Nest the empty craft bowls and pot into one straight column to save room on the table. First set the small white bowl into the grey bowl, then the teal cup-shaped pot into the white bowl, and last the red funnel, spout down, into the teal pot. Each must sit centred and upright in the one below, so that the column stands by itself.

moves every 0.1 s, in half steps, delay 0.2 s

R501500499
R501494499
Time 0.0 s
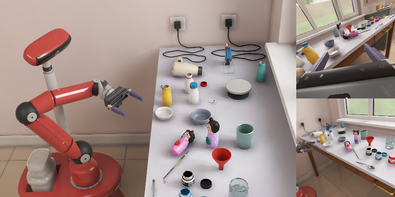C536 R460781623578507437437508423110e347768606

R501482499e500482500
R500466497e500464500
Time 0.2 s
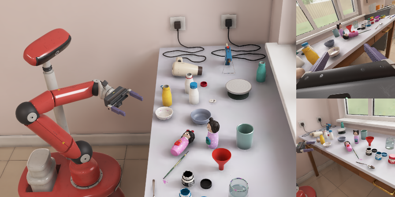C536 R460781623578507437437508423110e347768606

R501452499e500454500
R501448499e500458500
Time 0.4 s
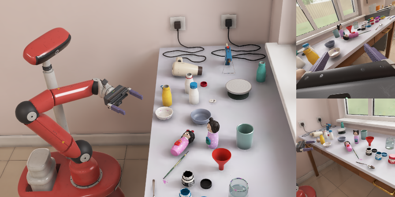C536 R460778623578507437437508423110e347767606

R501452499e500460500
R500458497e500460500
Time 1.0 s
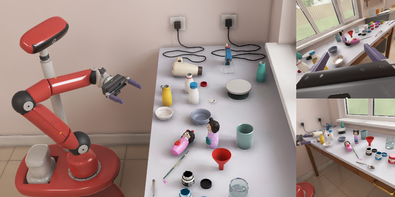C536 R460763623578507437437508423110e347753606

hold
hold
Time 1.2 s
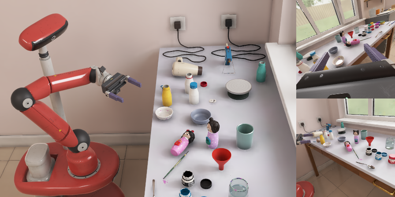C536 R460762623578507437437508423110e347750606

hold
R516502499504496507482
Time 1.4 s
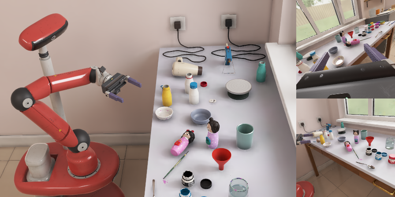C536 R460762623578507437437508423110e347749606

R531506498505492514500
R544512498509488522500
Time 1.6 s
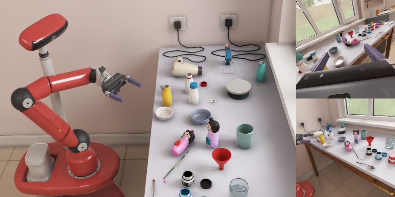C536 R460762623578507437437508423110e347750606

R547514498510486526500
R545514499513484529500
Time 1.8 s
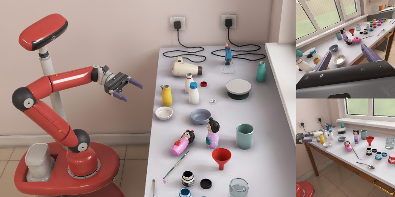C536 R464763623579514440439506421092e348749605

R543514499513484529500
R540514499513484529500
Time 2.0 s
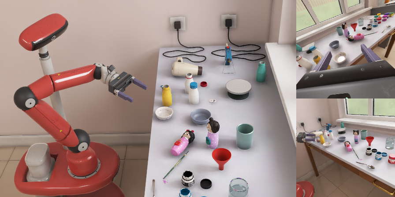C536 R469765623580524445443503418092e351748605

R537514499512484530500
R535514500512484530500
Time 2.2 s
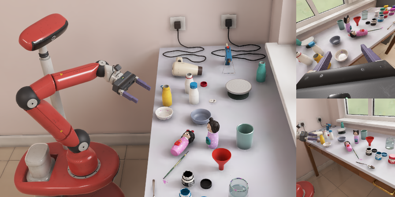C536 R474766623580536452448501415092e353747604

R535514500512484527500
R535516500512484527500
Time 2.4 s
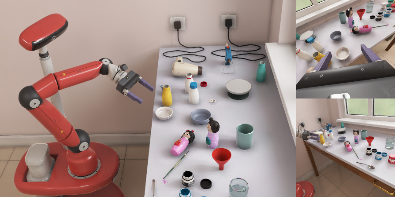C536 R478768623578547458453499412092e357746603

R534516501512486530500
R535516500512486530500
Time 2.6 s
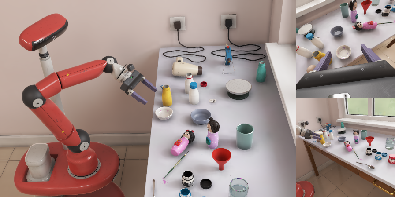C536 R482769623575556465458499409092e361745603

R538518500513484529500
R540520499513484529500
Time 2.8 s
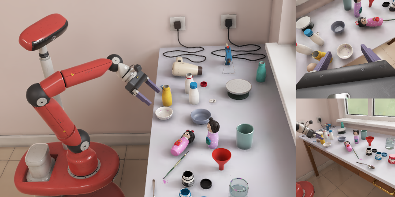C536 R485771623569566471463498407092e365744603

R541522500510486526500
R535516500506490516500
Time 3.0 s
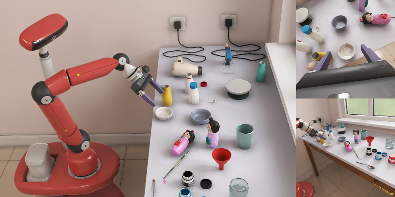C536 R490773624563575479469499405092e371742604

R526512498504496507500
R512506495
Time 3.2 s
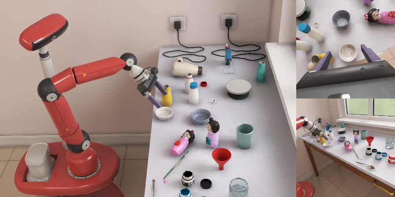C536 R494776624557581484474499403092e377740607

R503500497
hold
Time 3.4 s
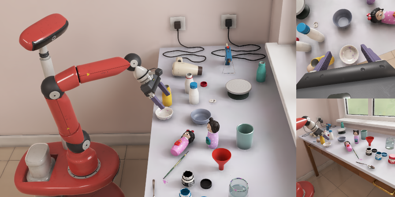C536 R497777624555582485475500403092e380740609

hold
hold
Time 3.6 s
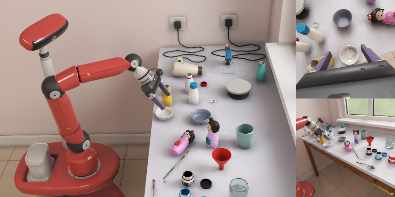C536 R497777623556582485475500403092e381740610

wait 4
R497510497
R496522498e498502489
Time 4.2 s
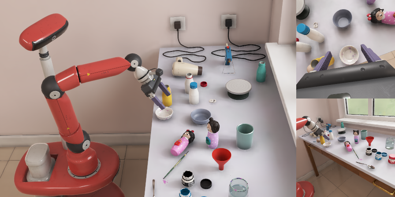C536 R497777623556582485475500403092e380740610

R493536495
R492546494
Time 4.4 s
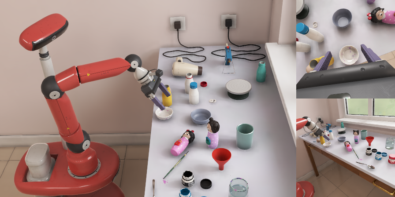C536 R497778623556582485474500403092e380740609

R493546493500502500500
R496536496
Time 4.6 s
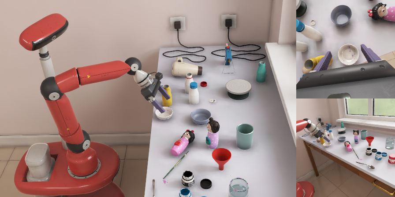C536 R496783623556582485475500403092e380740608

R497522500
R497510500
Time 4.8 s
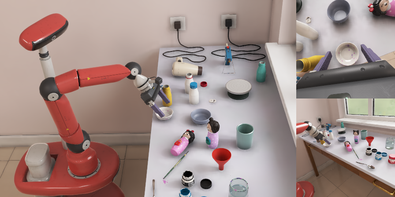C536 R495788622556582485474500403092e379740607

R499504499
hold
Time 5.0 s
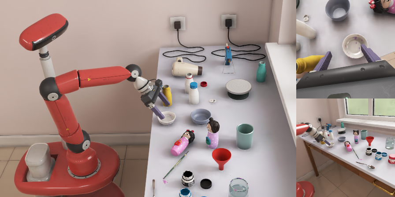C536 R495790622556582485474500403092e379740608

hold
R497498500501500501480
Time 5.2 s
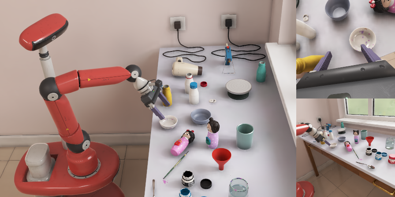C536 R495790622556582485474500403092e379740607

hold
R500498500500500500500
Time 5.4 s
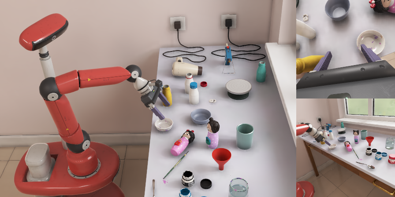C536 R495790622556582485474500403092e379740608

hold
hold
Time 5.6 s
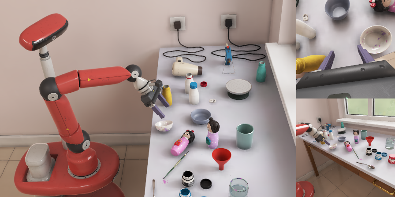C536 R495790622555582485474500403072e379740607

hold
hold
